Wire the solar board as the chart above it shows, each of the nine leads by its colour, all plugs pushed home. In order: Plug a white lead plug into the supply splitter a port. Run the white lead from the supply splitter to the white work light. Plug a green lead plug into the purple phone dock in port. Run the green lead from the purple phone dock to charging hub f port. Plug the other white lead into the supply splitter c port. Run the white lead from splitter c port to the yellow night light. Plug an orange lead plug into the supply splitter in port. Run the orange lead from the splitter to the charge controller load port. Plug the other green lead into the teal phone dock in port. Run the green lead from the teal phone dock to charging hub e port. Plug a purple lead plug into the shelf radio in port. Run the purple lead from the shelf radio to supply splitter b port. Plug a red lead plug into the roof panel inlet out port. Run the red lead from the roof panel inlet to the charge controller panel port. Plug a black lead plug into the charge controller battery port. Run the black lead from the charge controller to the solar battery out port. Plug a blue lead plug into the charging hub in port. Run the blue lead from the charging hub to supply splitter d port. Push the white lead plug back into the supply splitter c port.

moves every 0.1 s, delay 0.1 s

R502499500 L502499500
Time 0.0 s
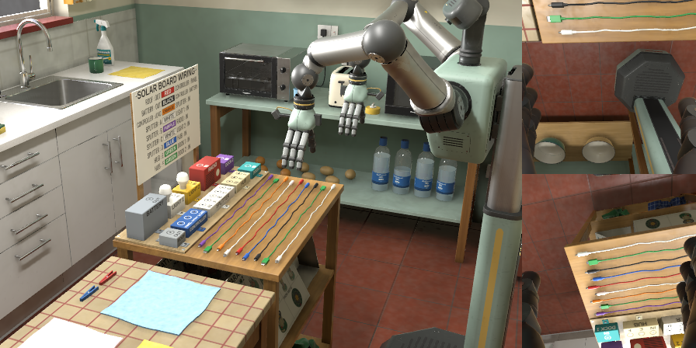C522 R578666771500600500455500411126t500425645i523574647m500574647r477574647e625575827 L531663686500600499545500589126t500576645i523426647m500426647r477426647e574569628

Li500498499r500498499
Li500490495r500490495
R501500501 L501499501i500486493r500486493
Li500480489r500480489
Li500485491r500485491
Li500487491r500487491
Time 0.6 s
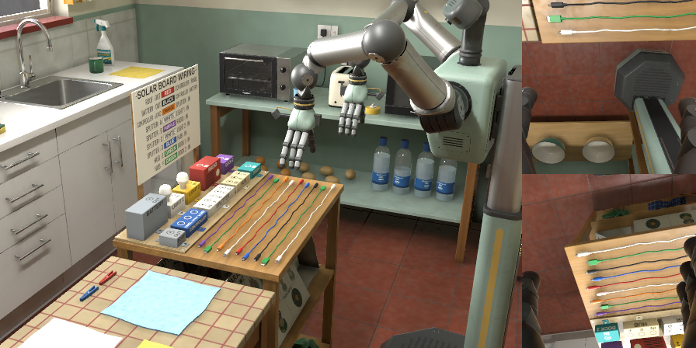C522 R578666771500600500455500411126t500425645i523574647m500574647r477574647e625575827 L531664686500600500545500589126t500576645i523409638m500426647r477409638e574569628

Li500491492r500491492
hold
Li500496497r500496497
Ri500503499r500503499
Ri500511495r500511495
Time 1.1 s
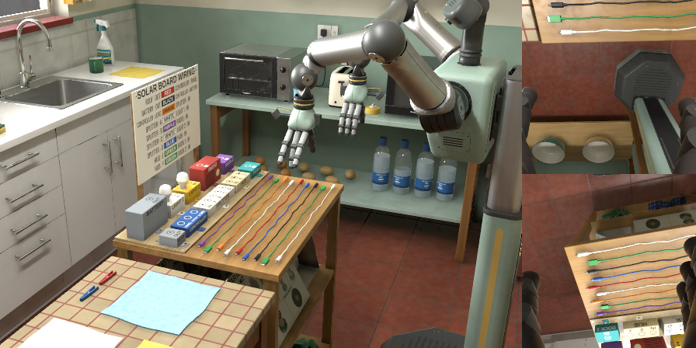C522 R578666771500600500455500411126t500425645i523574647m500574647r477574647e625575827 L531664686500600500545500589126t500576645i523397629m500426647r477397629e574569628

Ri500517491r500517491
Ri500521487r500521487
Ri500517489r500517489
Ri500512492r500512492
Ri500507494r500507494
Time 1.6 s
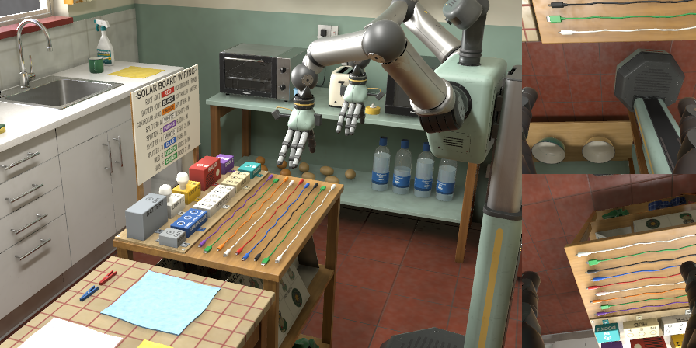C522 R578666771500600500455500411126t500424645i523597634m500574647r477597634e625575827 L531664686500600500545500589126t500576645i523397629m500426647r477397629e574569628

Ri500504497r500504497
hold
Rt500504500m500496500 Lt500496500m500504500
R502498500t500507500m500493500 Lt500493500m500508500
Rt500510500m500490500 Lt500490500m500510500
Rt500511500m500490500 Lt500489500m500510500
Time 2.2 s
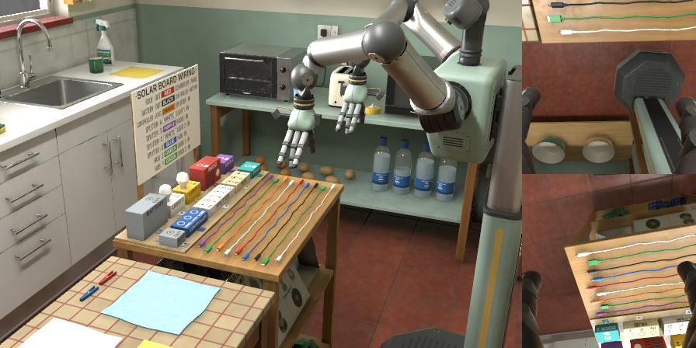C522 R578666771500600500455500411124t500428645i523603629m500570647r477603629e625575827 L531664686500600500545500589124t500572645i523397629m500430647r477397629e574569628

Rt500509500m500490500 Lt500491500m500510500
Rt500508500m500489500 Lt500492500m500511500
Rt500506499m500489499 Lt500494500m500511500
Rt500506499m500489499 Lt500494499m500511500
Rt500506499m500490498 Lt500494499m500511498
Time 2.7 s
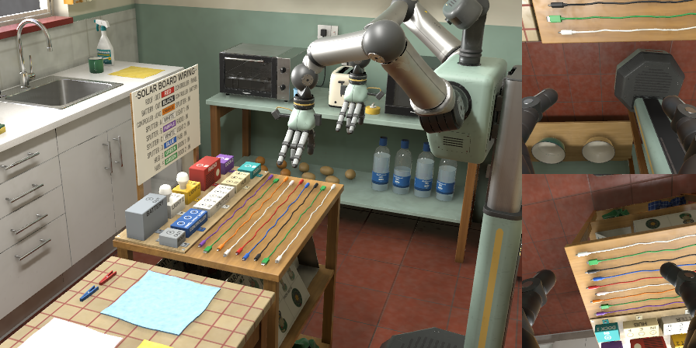C522 R578666771500600500455500411095t500441646i523603629m500553647r477603629e625575827 L531664686500600500545500589095t500559646i523397629m500446647r477397629e574569628

Rt500507500m500489495 Lt500493499m500511493
Rt500508500m500489490 Lt500492500m500511489
Rt500509500m500489487 Lt500491499m500511486
Rt500510496m500490489 Lt500491497m500510490
Rt500510493m500490493 Lt500491493m500510494
